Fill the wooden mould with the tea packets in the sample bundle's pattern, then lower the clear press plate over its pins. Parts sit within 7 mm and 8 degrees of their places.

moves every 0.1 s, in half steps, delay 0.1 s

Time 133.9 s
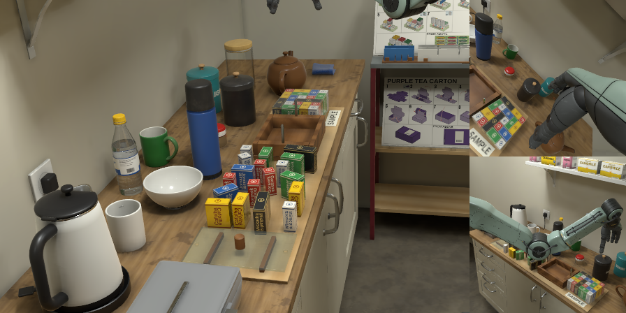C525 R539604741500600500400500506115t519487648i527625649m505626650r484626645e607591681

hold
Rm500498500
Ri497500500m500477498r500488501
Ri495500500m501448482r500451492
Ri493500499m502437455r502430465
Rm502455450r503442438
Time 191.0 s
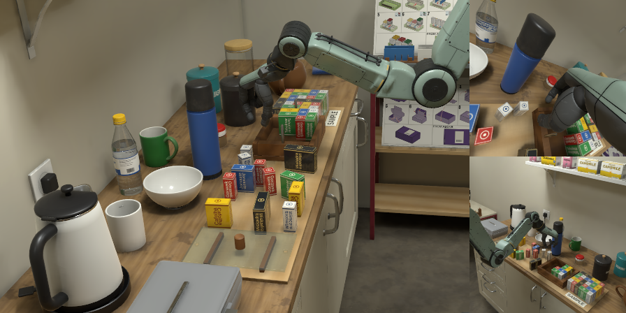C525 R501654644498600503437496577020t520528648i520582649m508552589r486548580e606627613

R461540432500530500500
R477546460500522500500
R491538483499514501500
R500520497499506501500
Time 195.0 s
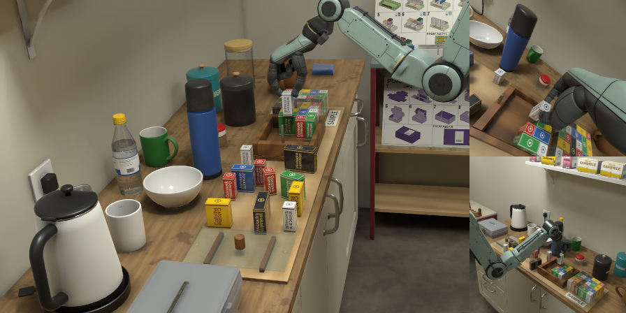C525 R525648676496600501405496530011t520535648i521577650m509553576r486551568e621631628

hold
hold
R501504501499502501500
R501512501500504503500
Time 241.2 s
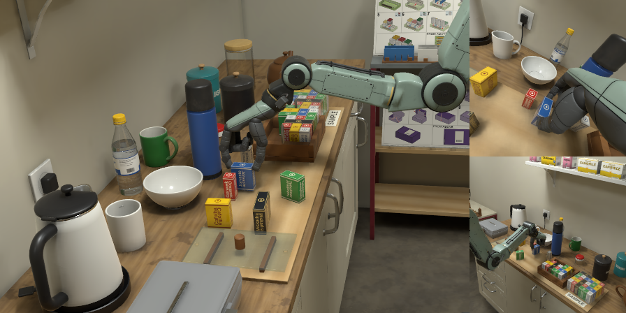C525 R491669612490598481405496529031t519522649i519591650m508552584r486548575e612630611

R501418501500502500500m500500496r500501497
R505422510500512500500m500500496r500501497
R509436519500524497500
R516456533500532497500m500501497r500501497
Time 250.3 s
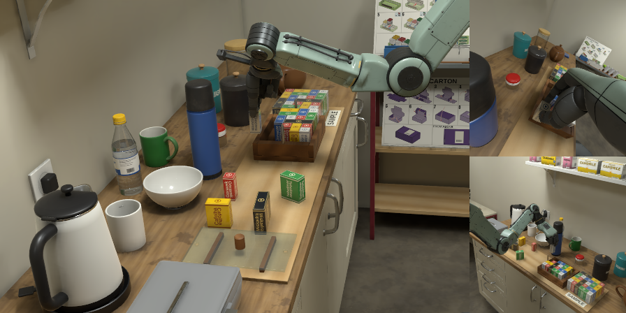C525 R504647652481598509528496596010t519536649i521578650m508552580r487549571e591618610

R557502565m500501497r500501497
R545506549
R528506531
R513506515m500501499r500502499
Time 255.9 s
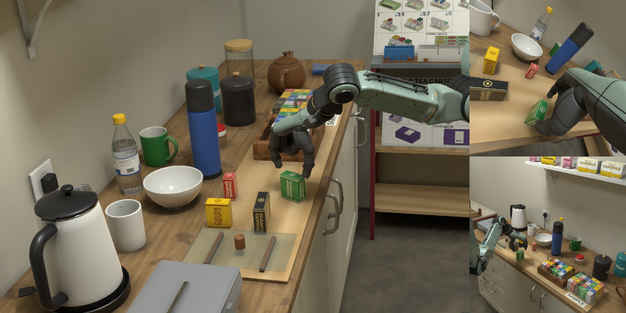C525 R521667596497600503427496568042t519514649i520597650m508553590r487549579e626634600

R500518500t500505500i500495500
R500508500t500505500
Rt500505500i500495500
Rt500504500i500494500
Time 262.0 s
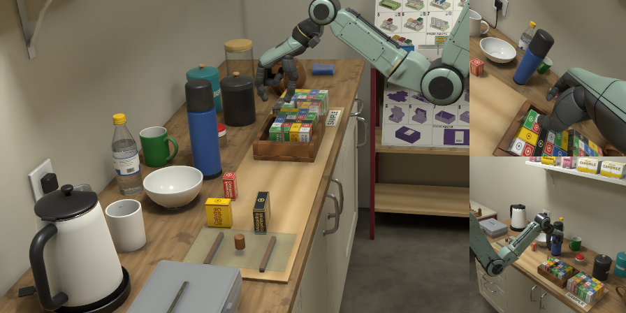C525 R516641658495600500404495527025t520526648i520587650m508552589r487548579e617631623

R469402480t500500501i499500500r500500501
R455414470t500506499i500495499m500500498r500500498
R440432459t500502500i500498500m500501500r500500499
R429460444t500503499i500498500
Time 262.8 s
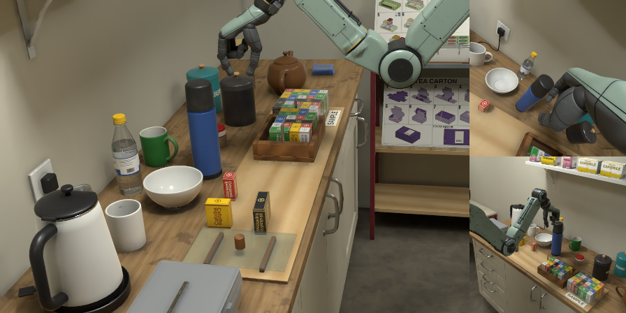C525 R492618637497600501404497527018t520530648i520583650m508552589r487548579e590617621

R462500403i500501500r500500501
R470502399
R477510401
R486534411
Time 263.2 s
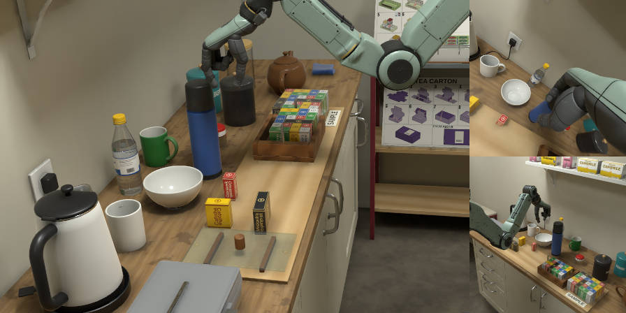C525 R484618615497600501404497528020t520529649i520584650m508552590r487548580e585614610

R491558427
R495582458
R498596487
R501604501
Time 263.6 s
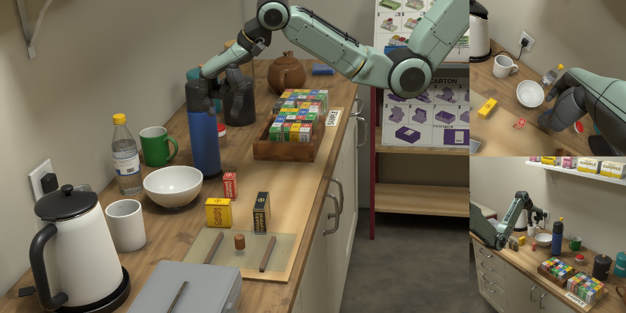C525 R482632602497600501404497528021t520528649i520584650m508552590r487548580e589617603

R503604503
R501600501
R500592503
R500572503
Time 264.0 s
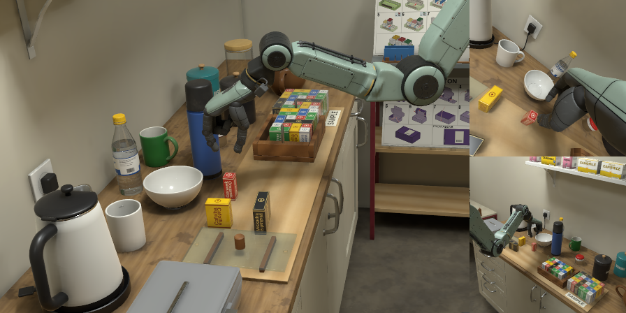C525 R482655602497600501404497527021t520528649i520584650m508552590r487548580e596622604

R500550503
R502526504
hold
R500498500
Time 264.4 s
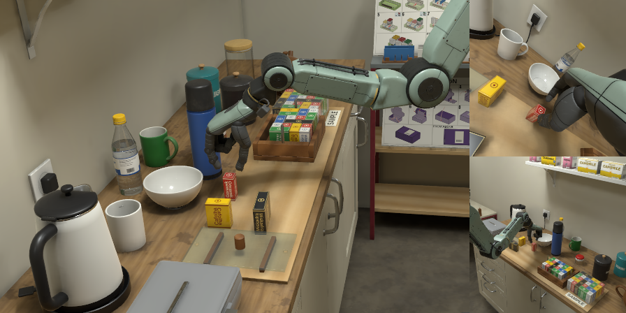C525 R483664602497600501404496527021t520528649i520584650m508552590r487548580e599624604

hold
R500502500
R499512501
R499522501
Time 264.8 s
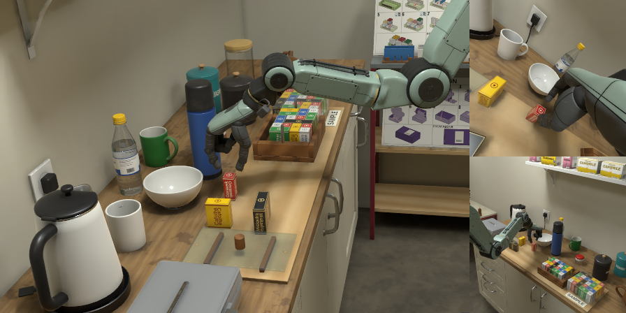C525 R482665602496600501404496527021t520528649i520584650m508552590r487548580e599624604

R500528500
R500526500t500502500i500498500
R500518500t500506500i500494500
R500508500
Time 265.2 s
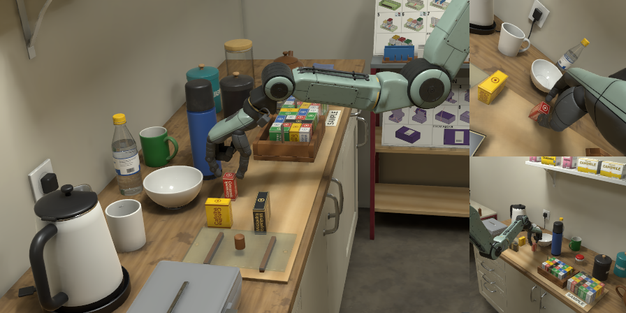C525 R482670602497600501404496527019t520529649i520583650m508552590r487548580e600624604

Rt500505500i501494500
Rt500504500i501494500
Rt500501500i500498500
R500502500t500504498i500495498m500500498r500500498
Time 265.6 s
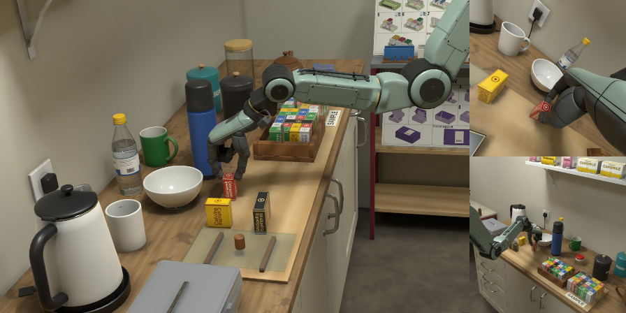C525 R482671602496600501404496527012t520534649i521577651m508552590r487548580e600624604

Rt501508498i501493498m500499496r500500496
Ri501493498
R500496500t501508498m500500496r500500496
R500482500i501493498m500500496r500500497
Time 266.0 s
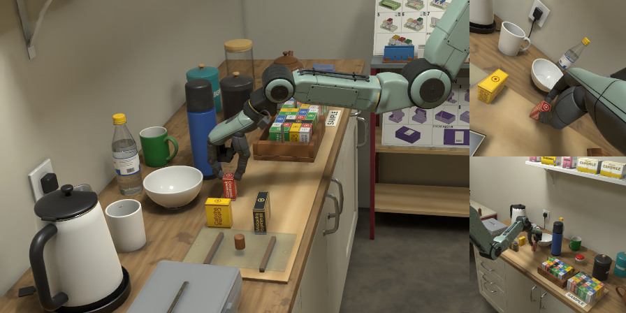C525 R482671602496600501404496527010t520535649i521576650m508552586r487548576e600624604

R500464500500502500500m500500496r500500497
R503442503500514500500m500500496r500501497
R508426510500526500500
R518422522500532500500m500500496r500501497
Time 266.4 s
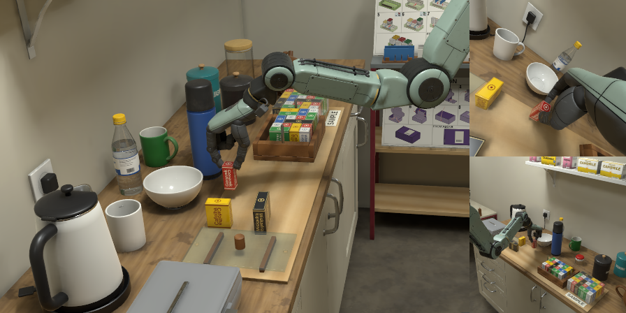C525 R483661603496600501406496534010t520535648i521576650m508552581r487549572e599624603

R529430537501536499500
R541450553501538499500m500501497r500501497
R550468567501536499500
R554486574500536497500
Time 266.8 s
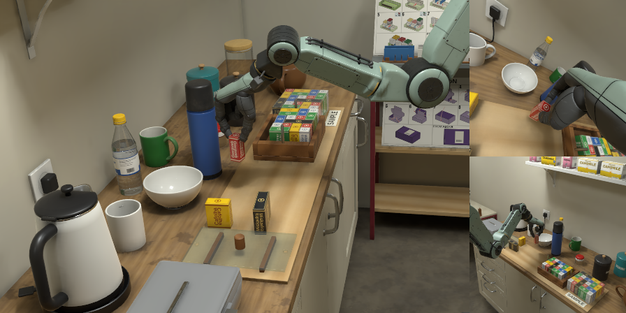C525 R490648612496600502419495558011t520535648i521576650m508553577r487550569e599624603

R552496577500538497500m500501499r500501499
R549502577501538499500
R546502580501536499500
R543502580500536497500
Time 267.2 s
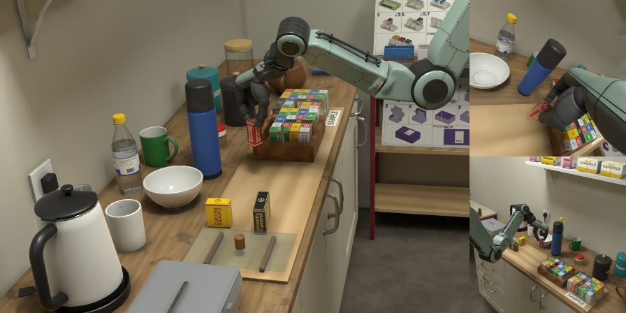C525 R501647629497600503438496579011t520535648i521576650m508554576r486551567e603626607

R539502582501536499500
R535500583501538499500
R531500585501538499500
R527500587501536499500
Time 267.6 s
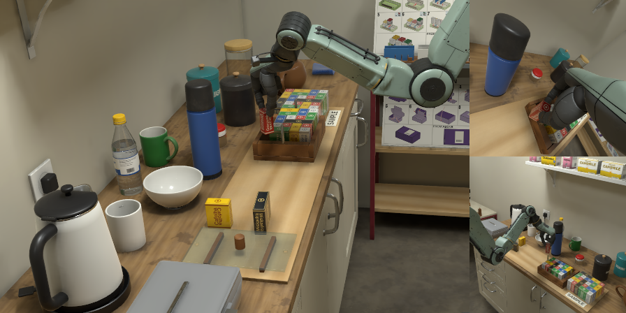C525 R510647647498600503463496593011t520535648i521576650m508554576r486551567e604627611

R522502588501536499500
R518500590501536499500
R515500590501536499500
R511500592501536499500
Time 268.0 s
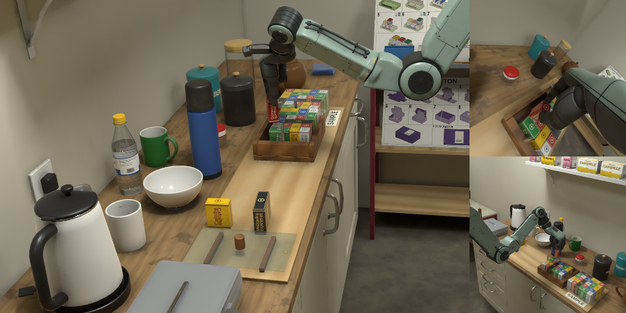C525 R514647667499600503490497599011t520535648i521576650m508554576r486551567e601624618

R508500592501536499500
R506500589501536501500
R505500583501532501500
R506504562501524499500
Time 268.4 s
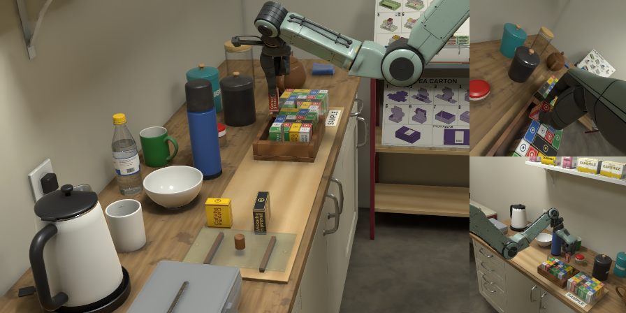C525 R516647687500600503517497598011t520535648i521576650m508554576r486551567e593618627

R502506540501516499500
R501504517501508501500
hold
hold
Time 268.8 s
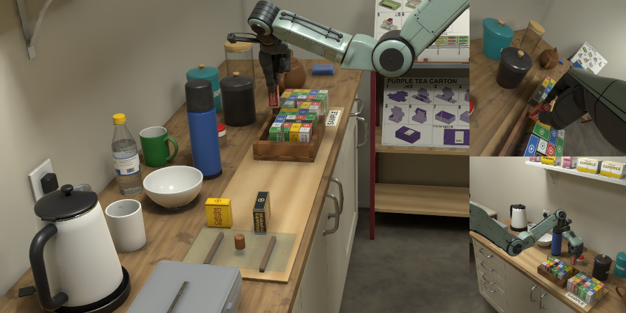C525 R517648695501600503528497596011t520535648i521576650m508554576r486551567e589614632

hold
R497506500503502500500
R497512500504502498500
R499520499
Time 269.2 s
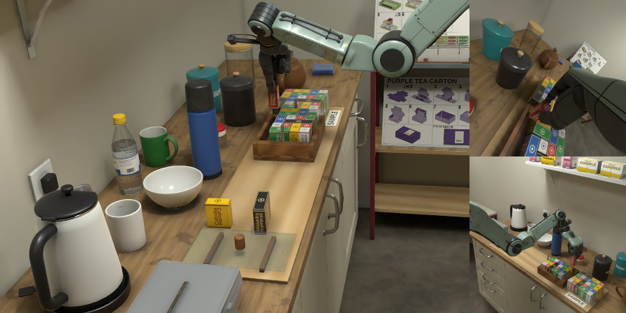C525 R517649695501600505528495596011t520535648i521576650m508554576r486551567e589614631

R501528499
R504532498
R504532501
R503530500
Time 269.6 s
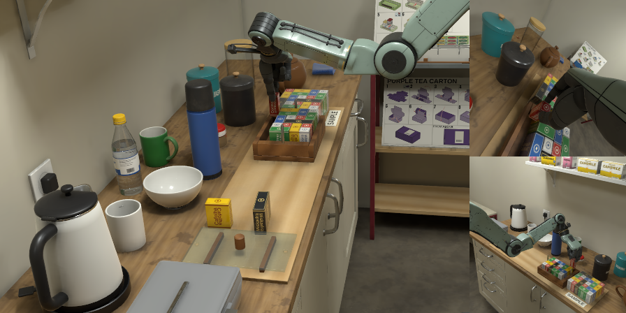C525 R517655695502600505528494596011t520535648i521576650m508554576r486551567e590615631

R500532500
R500534500
R501534501
R501528501
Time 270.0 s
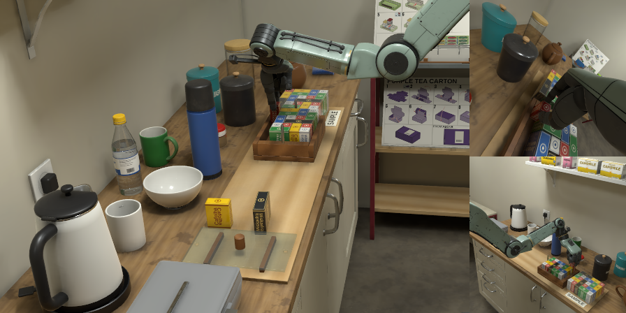C525 R517663695502600505528494596011t520535648i521576650m508554576r486551567e591616630

R501520501t501505499i501495499
R500510500t500502500i500498500
R500506500t500499500i500501500
hold
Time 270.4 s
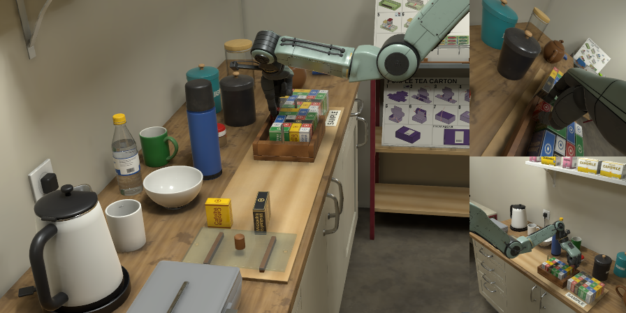C525 R517667695501600505528494596012t520534649i521577650m508554576r486551567e592616630

Rt500499500i500501500
Rt500499500i500501500
Rt500497500i499503500
Rt500494500i499507500m500499503r500499503
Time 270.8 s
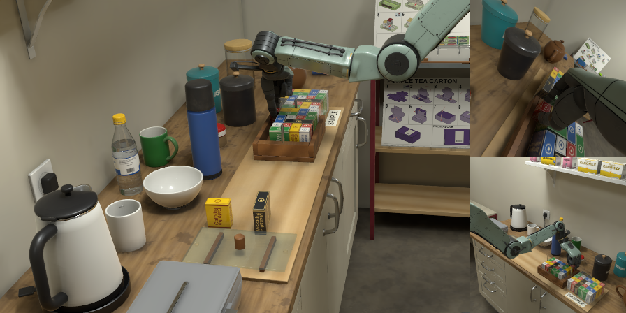C525 R517667695501600505528494596015t520533648i521579650m508554576r486551567e592616630

Rm500499507r500497507
Rm500500507r500497508
Rm499500507r500499507
R501498499m499500506r500500505
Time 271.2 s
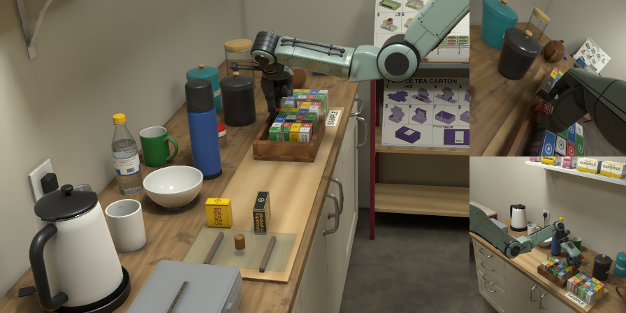C525 R517667695501600505528494596023t520527648i520585650m508553583r487548575e592616630

R500484497t500496500i500503499m500499505
R498468490500496500500t500493500i500507499m500500503r500500502
R485466460500482500500t500490500i500509500m500500502
R475476426500470500500t500491500i500509500
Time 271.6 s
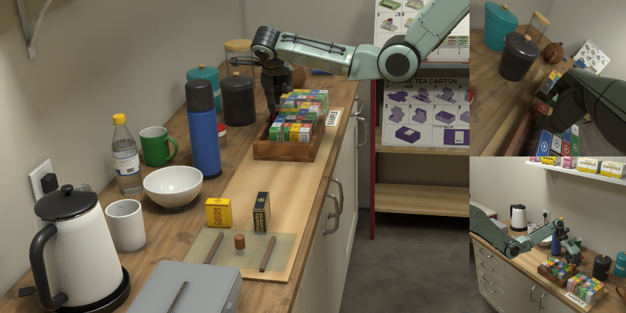C525 R517662693501600505525494597030t519522649i520591650m508552589r487548579e592616630

R470486405500466500500
R468496398499464499500
R466500398499462499500
R466500401500462500500
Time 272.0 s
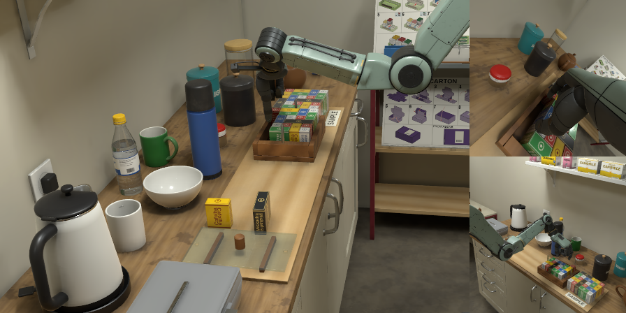C525 R510660672500600506499494600041t519515648i520597650m508552589r487548579e596621621

R469502401500462500500
R467500400497462500500
R467500400497464500500
R466500401499464501500
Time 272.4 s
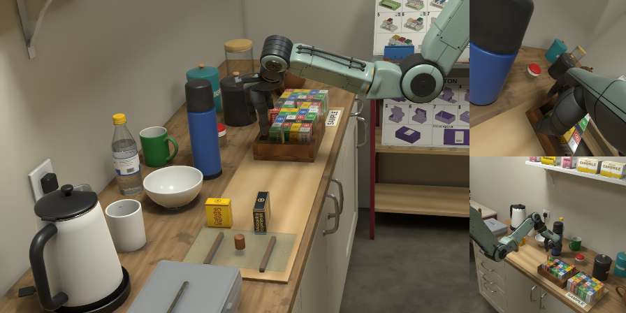C525 R502660650499600505470495595041t519515648i520598650m508552589r487548579e600624613

R466502401499462501500
R467500400497462500500
R469500401499464499500
R466500401499462501500
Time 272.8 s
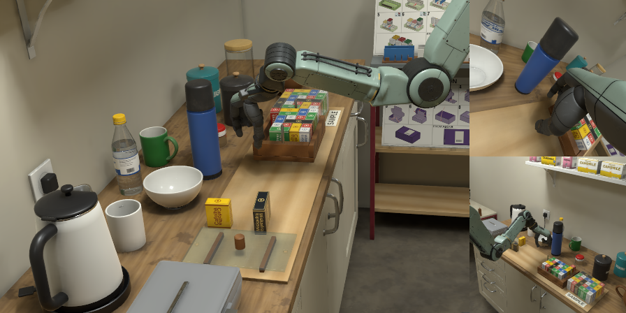C525 R495660627498600505444495583041t519515648i520598650m508552589r487548579e601625606

R466500401499462501500
R467500400497464500500
R466498401497464500500
R467498402497462500500
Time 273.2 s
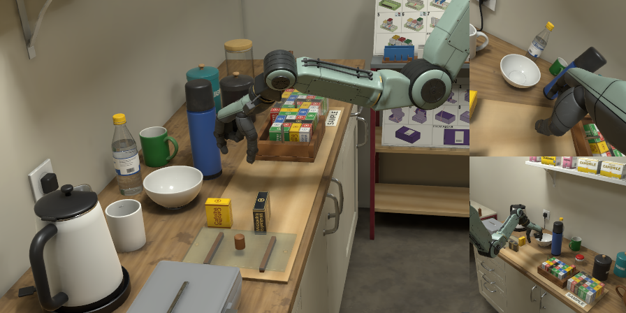C525 R487660605497600504423495563041t519515648i520598650m508552589r487548579e599623600

R467500400497462500500
R466500401499464501500
R467504405499464501500
R471510414497466500500
